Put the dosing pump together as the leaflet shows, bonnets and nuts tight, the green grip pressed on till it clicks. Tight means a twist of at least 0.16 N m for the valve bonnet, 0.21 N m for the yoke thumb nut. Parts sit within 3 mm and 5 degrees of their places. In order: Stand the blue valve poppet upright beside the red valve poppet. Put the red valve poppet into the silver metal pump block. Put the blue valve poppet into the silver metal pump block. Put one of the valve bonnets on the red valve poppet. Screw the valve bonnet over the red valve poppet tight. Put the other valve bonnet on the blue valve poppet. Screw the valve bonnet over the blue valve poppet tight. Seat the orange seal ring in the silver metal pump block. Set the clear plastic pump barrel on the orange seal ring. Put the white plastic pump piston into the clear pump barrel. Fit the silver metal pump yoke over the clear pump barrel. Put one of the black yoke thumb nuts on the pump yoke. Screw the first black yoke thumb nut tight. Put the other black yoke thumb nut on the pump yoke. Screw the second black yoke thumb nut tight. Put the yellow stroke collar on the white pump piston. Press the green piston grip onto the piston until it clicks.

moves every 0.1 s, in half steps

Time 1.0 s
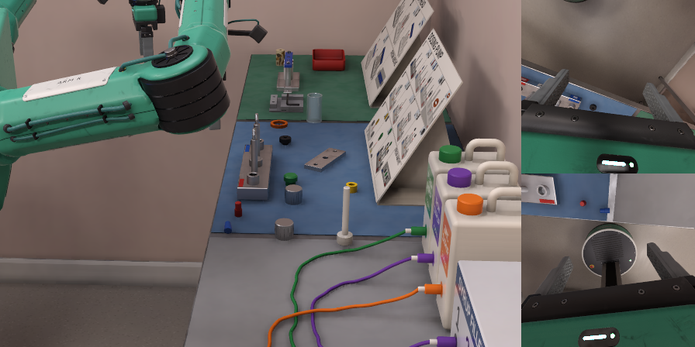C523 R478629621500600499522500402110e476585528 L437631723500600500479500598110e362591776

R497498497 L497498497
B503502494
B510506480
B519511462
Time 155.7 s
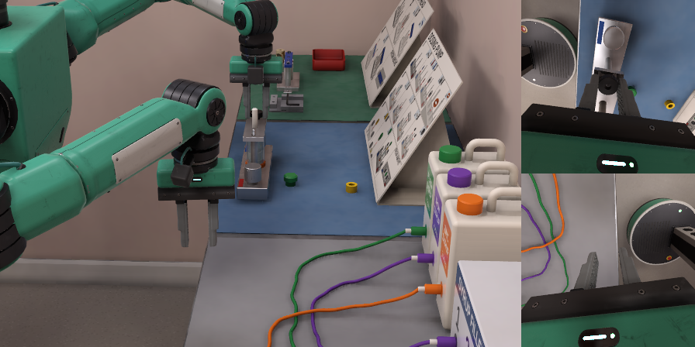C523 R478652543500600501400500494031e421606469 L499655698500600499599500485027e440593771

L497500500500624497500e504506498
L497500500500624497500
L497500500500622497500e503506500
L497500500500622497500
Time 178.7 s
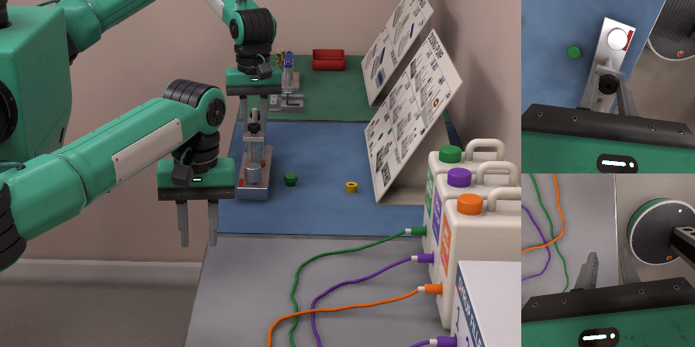C523 R478652543500600501400500494031e421606469 L498654675501600500400501491026e454580756

L497500500500598500500e504512501
L497500500500620500500
L497500500500622500500
L497500500500620500500e504514501
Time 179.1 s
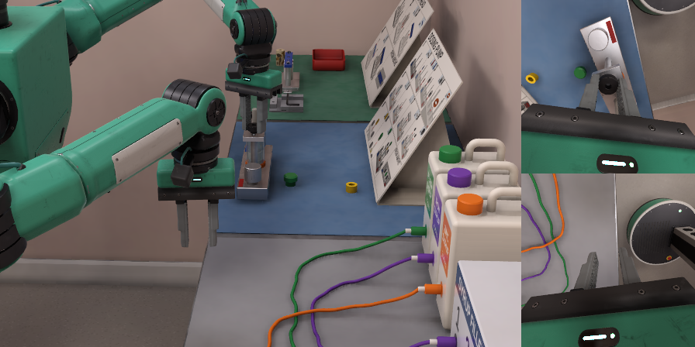C523 R478652543500600501400500494031e421606469 L498654675501600500423501563026e455584757

L497500500500622500500
L497500500500620500500
L497500500500620500500e504512501
L497500500500622500500
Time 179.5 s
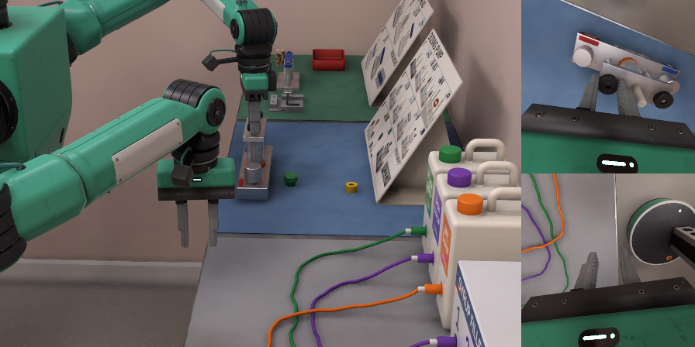C523 R478652543500600501400500494031e421606469 L498654675501600499499501600026e455586757

L497500500500622500500
L497500500500622500500e504514501
L497500500500622500500
L499500502500620500500e505508497
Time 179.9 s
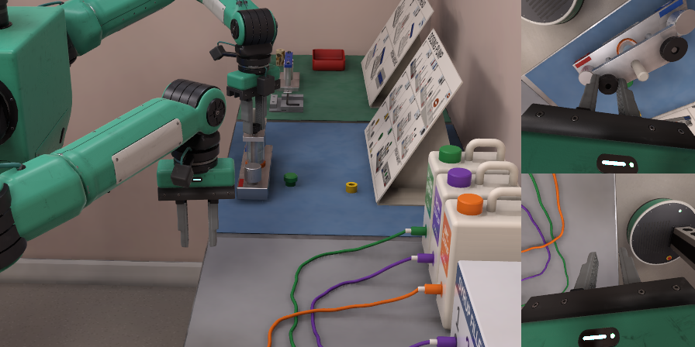C523 R478652543500600501400500494031e421606469 L498654675500600500577500564026e456589757

L499500502500620500500
L499500502500622500500
L499500502500622500500e505510497
L499500502500620500500
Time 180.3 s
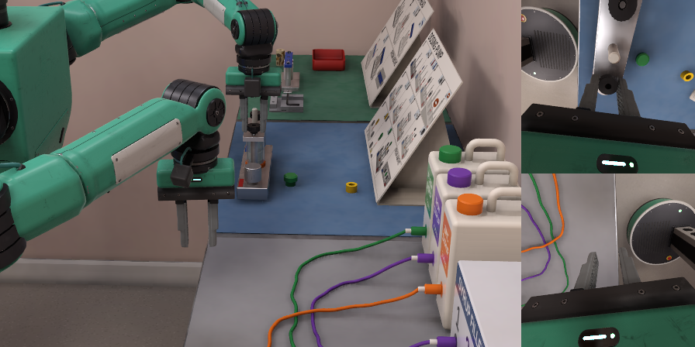C523 R478652543500600501400500494031e421606469 L498654675500600500600500493026e456591758

L499500502500620500500
L499500502500620500500e503508500
L499500502500622500500
L499500502500622500500
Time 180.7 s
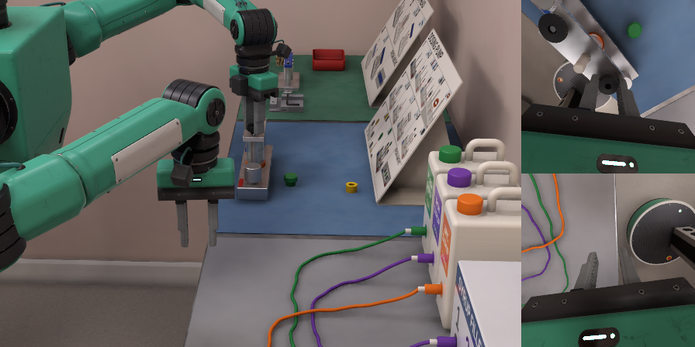C523 R478652543500600501400500494031e421606469 L498654675500600500550500413026e456593758

L499500502500622500500e503510500
L500500500500620500500
L498500499501622498500e503506500
L498500499500622500500
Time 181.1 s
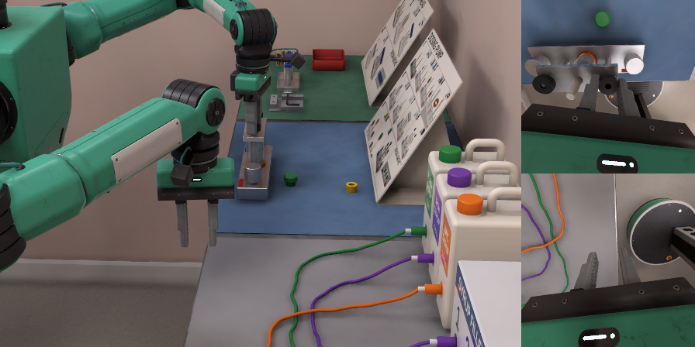C523 R478652543500600501400500494031e421606469 L498654675501600500465501406026e457595758

L498500499500614500500
L498500499500572500500e502504501
L498500499500526500510
L498500499500502500508
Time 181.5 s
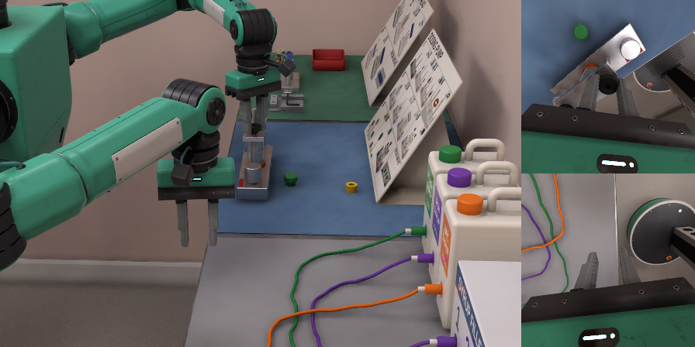C523 R478651543500600501400500494031e421606469 L498654675501600500422501438033e457596759

L497500500500488500500
L499498502498448499500
L497498503498404499500e500494497
L497498500500382500500
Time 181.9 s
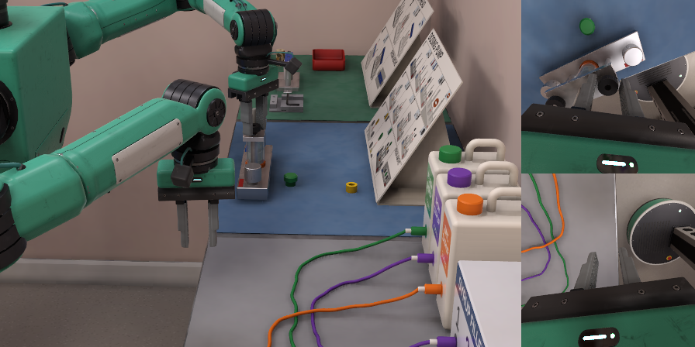C523 R478652543500600501400500494031e421606469 L498655675501600500449500414034e457595759

L497498500500378500500
L497498500500378500500e501488496
L499498502500376500500
L499498502500378500500
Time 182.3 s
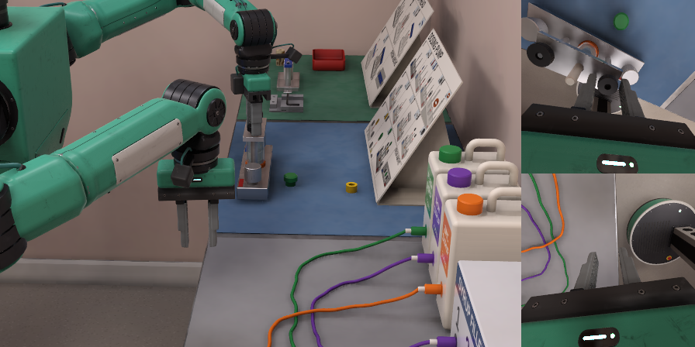C523 R478652543500600501400500494031e421606469 L499654675501600500534500406034e456593758

L497500500500378500500e501492498
L497500500498376499500
L497498500498378499500e500488497
L497498503500378500500
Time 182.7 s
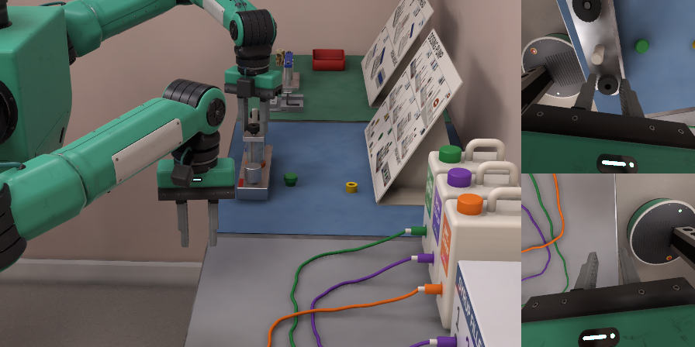C523 R478652543500600501400500494031e421606469 L498655675501600500594499467034e456592758

L499498502500378500500e501488496
L497498500500378500500
L497498500500376500500e501488496
L499498502500376500500
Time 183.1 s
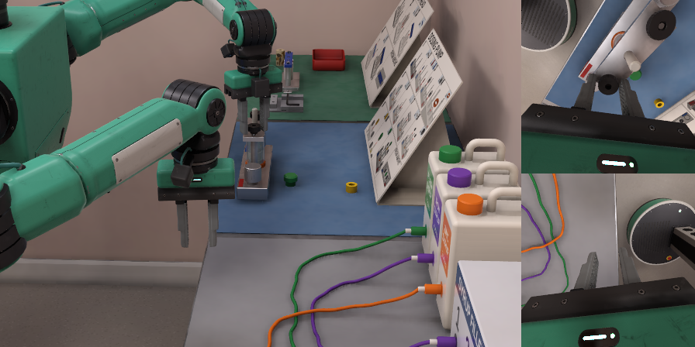C523 R478652543500600501400500494031e421606469 L498655675501600500585499553034e456589758

L499498502498376499500e500490497
L497498500498378499500
L497498500499378502500e501484493
L497498500499378502500
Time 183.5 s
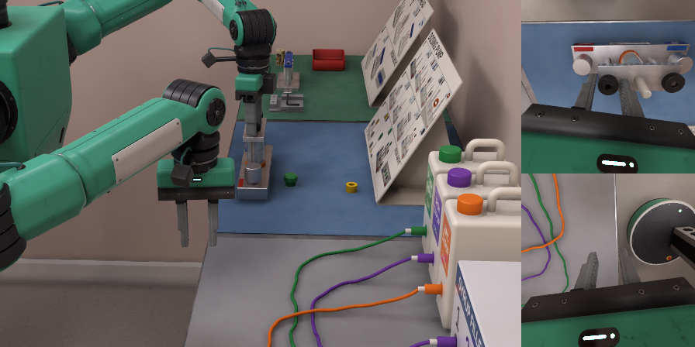C523 R478652543500600501400500494031e421606469 L498655675501600500513500599034e456587757

L499498502500378500500
L499498502500376500500e501488496
L499500502498376499500
L497500500498378499500e498486496
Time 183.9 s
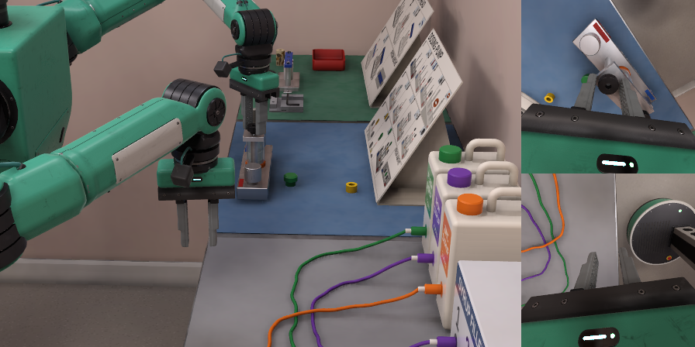C523 R478651543500600501400500494031e421606469 L499655675501600500431501572034e455584757

L497498500500378500500
L497498500500376500500e500480490
L497498500500386500481
L499498502500428500500
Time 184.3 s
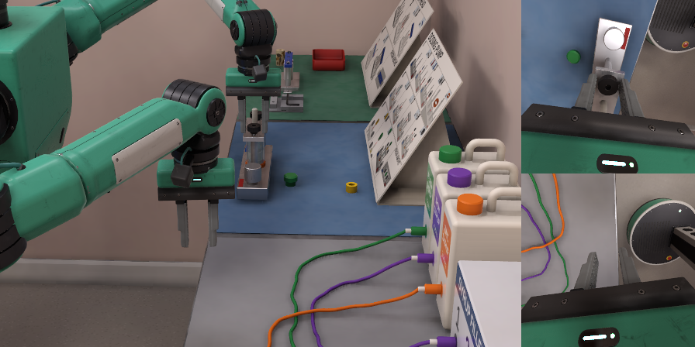C523 R478652543500600501400500494031e421606469 L498655675501600500400501494027e455580755

L499498502500472500500
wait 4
L497498503
hold
hold
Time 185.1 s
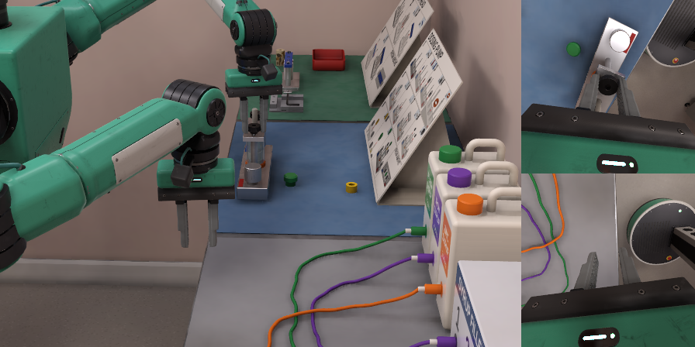C523 R478652542500600501400500494031e421606469 L498655675501600500402501482027e455580755

L497498503500550500500
L497500503500598500500e503512503
L497500503500622500500
L499500504500624500500
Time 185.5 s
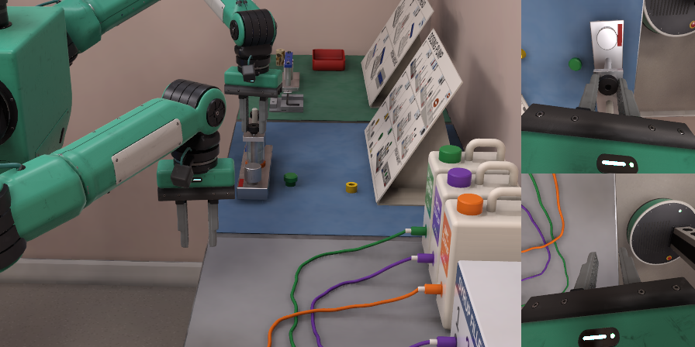C523 R478652542500600501400500494031e421606469 L498655675501600500407501537027e455582756

L499500504500624500500e503514503
L499500504500622500500
L499500504500624500500
L499500504501622498500e504512501
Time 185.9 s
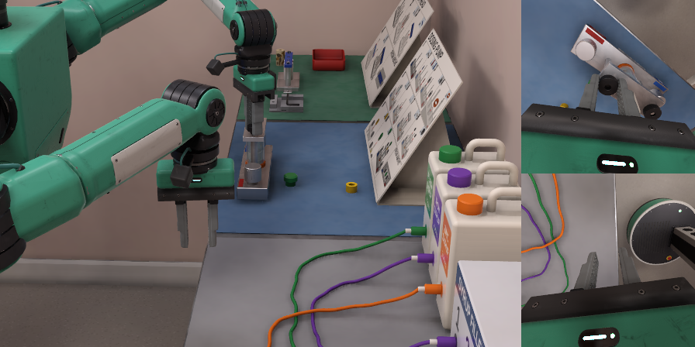C523 R478652542500600501400500494031e421606469 L498655675501600500460501591027e455586757

L499498504501624498500
L499498502500624500500
L499498502500622500500e504510498
L499498502501624498500
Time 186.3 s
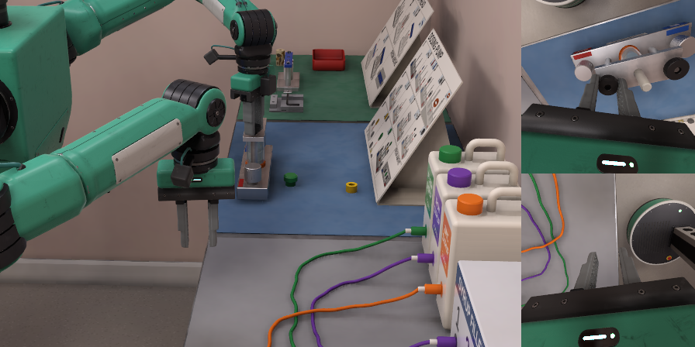C523 R478652543500600501400500494031e421606469 L498655675501600500556500583027e456588758

L499498502501624498500
L499498502500624500500e504514501
L499498502501622498500
L499498502501622498500e503506500
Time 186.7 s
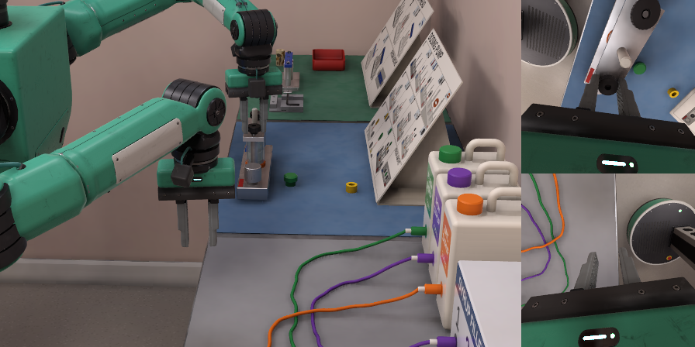C523 R478651543500600501400500494031e421606469 L498655675501600500600499509027e456591758

L499498502500624500500
L499498502500624500500e503508500
L499498502500622500500
L499498502501624498500e503508500
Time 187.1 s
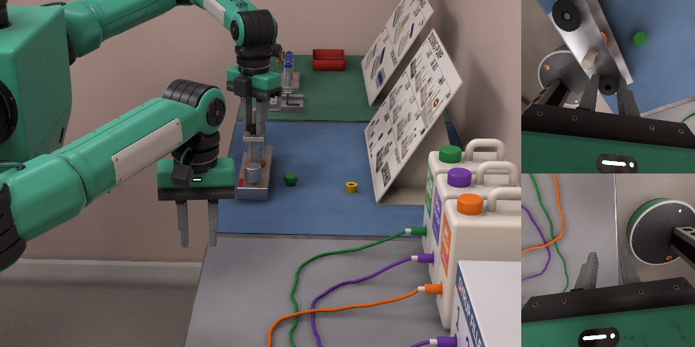C523 R478652542500600501400500494031e421606469 L498655675500600500569500428027e456593758

L497498503500622500500
L497498503500624500500e502510501
L497498503500624500500
L497498503500624500500e502506501
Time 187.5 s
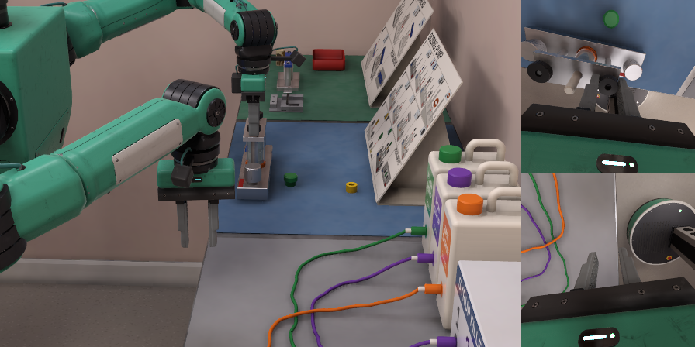C523 R478652542500600501400500494031e421606469 L499655675500600500487500401026e456595759

L497498503500622500500
L497498503500614500500e502508501
L497498503500572500500
L497498503500528500510
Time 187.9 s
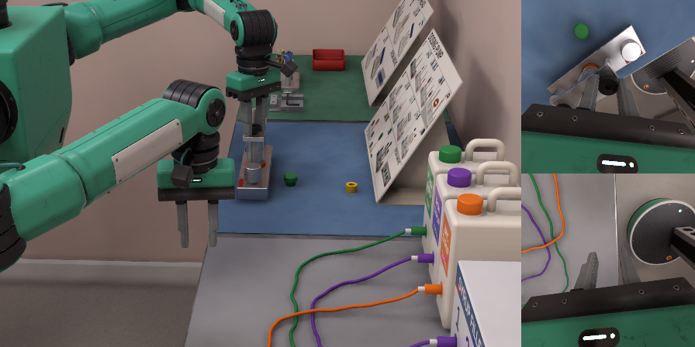C523 R478652542500600501400500494031e421606469 L498655675501600500424500436027e457596759

L497498503500502500508
L497498503500490500500
L497500500500448500500e501496498
L497500500500404500500
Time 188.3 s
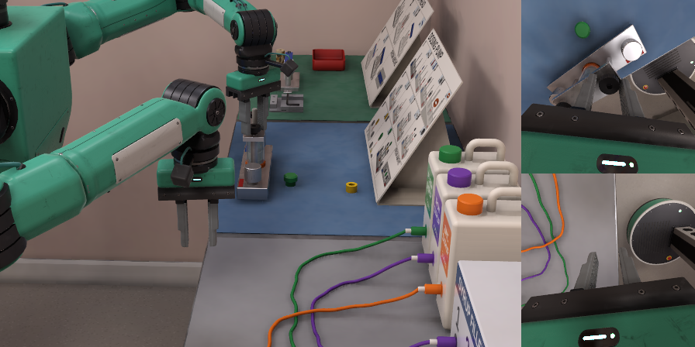C523 R478652543500600501400500494031e421606469 L498655675501600500426500432035e456596759

L498498499500382500500e502486494
L498498499500378500500
L497498500500378500500
L497498503500376500500e501490496
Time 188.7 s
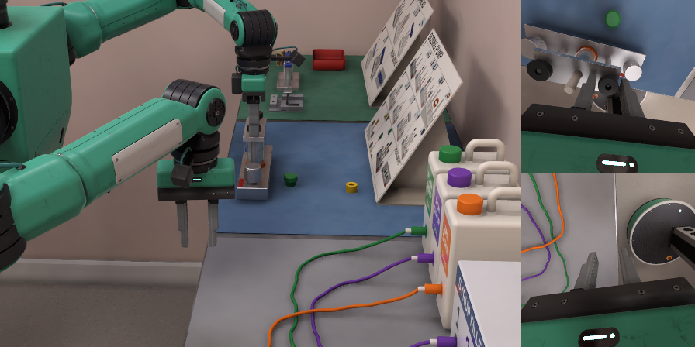C523 R478652543500600501400500494031e421606469 L498655675500600500501500400035e456594759

L499498502500376500500
L497498500500376500500
L497500500500378500500e502490494
L499498502500378500500
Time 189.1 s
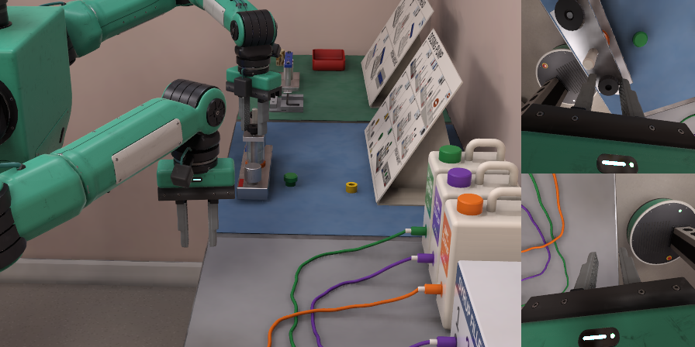C523 R478652543500600501400500494031e421606469 L498655675501600500585499447035e456592758

L499498502500378500500
L497498500500376500500e502490494
L497498500500378500500
L497498500500378500500
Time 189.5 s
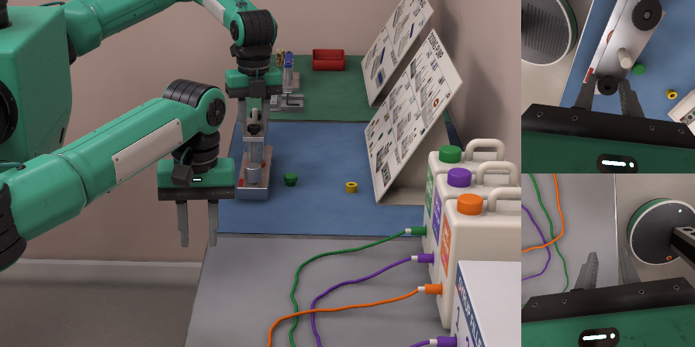C523 R478652543500600501400500494031e421606469 L498655675501600500595499533035e456590758

L497500503500376500500e500488497
L499498502500378500500
L497498500500378500500
L497498500500378500500e501490496
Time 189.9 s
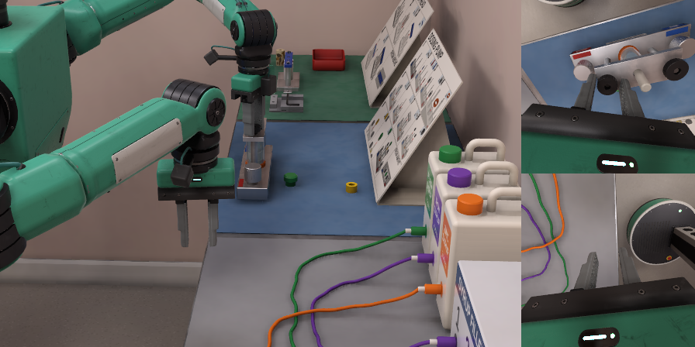C523 R478652543500600501400500494031e421606469 L498655675501600500534500594035e456588757

L499498502498376499500
L499498502498378499500e498486496
L497500500500376500500
L497498500500378500500e501484493
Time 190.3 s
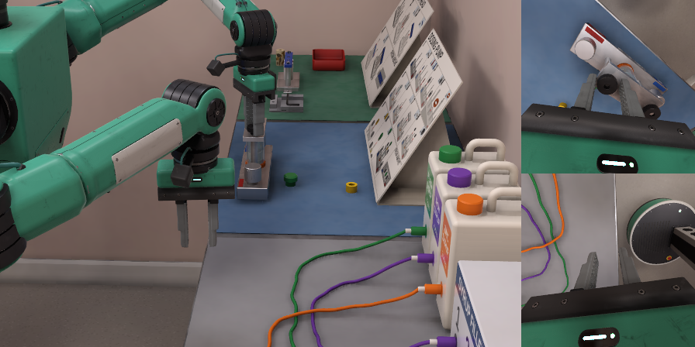C523 R478652543500600501400500494031e421606469 L498655675501600500448500586035e455585757

L497498500500378500500
L497498500498378499500e499484494
L499498502500376500500
L499498502500384500481
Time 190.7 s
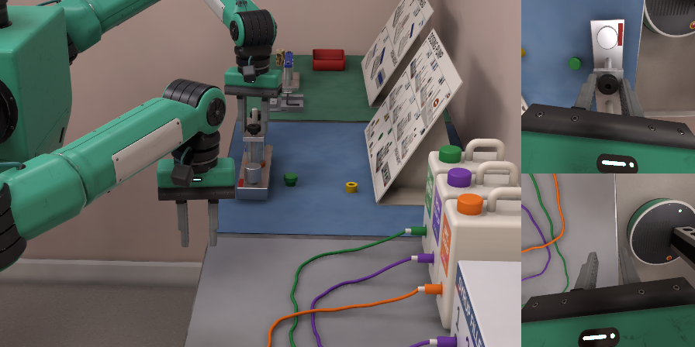C523 R478651543500600501400500494031e421606469 L498655675501600500401501514035e455582756

L499500502500426500500e500492497
hold
hold
hold
hold
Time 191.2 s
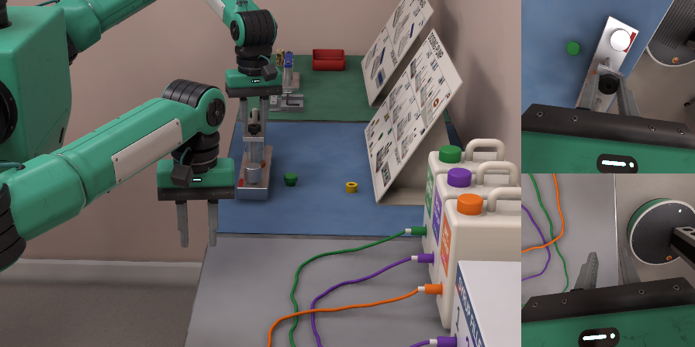C523 R478652543500600501400500494031e421606469 L498655675500600500402500481027e455581755

L499500502498550499500
L499500502500598500500e503512503
L499500502500620500500
L497500500500624500500
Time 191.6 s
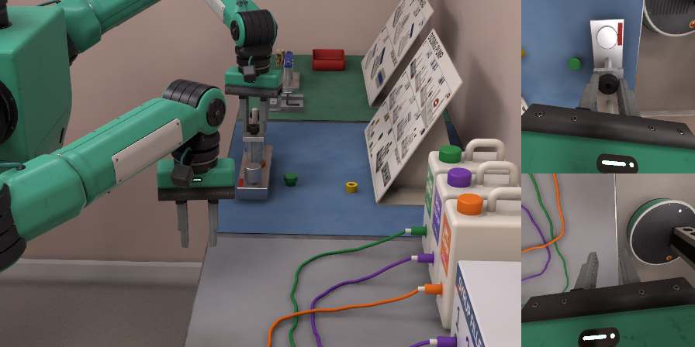C523 R478652543500600501400500494031e421606469 L499655675501600500407501536027e455583756

L497500500500624500500e504512501
L497500500500624500500
L496500502500624500500
L496500502500624500500e503516503
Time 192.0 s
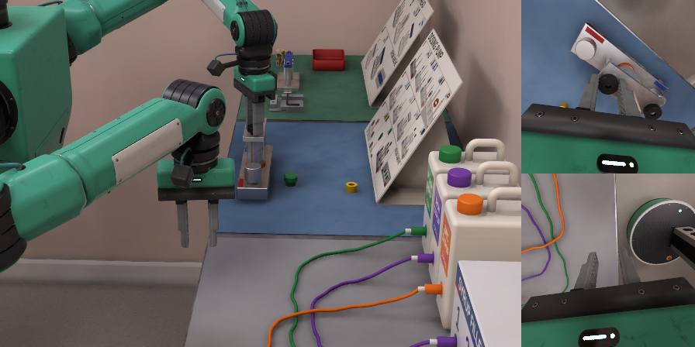C523 R478652542500600501400500494031e421606469 L499655675501600500470500595027e455586757

L496500502500624500500
L496500502500624500500e503512503
L496498502500622500500
L496498505500622500500e503510500
